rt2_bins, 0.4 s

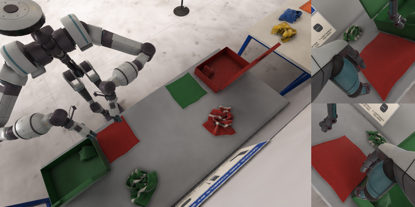R 571 -140 959, 0 0 -100, 95 32 0, 46, tips 21 25 153, 30 91 155, 6 91 154. L 571 87 960, 1 1 -100, -94 33 0, 45, tips 21 -26 153, 30 -90 154, 6 -91 155. Base. Camera 1099 145 1988, -38 20 -90, 59 80 -7

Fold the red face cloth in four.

0 123 138 94 128 125 118 156 128 128 128 128 128 128 128 128 128 123 127 95 126 126 138 159 128 128 128 128 128 128 128 128 128 128 128 128
